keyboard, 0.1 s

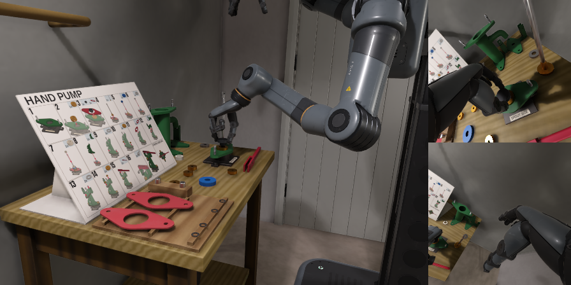R 114 -157 1180, 0 100 0, -91 0 41, 96, tips 17 -13 122, 29 106 123, 6 107 125, -18 107 121. L 29 255 1007, 1 100 -1, 96 -1 -26, 18, tips 16 -22 124, 25 -67 125, 6 -45 64, -14 -43 56. Base. Camera 326, 0 26 97, 100 -1 0

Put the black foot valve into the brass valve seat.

L> f3 x15
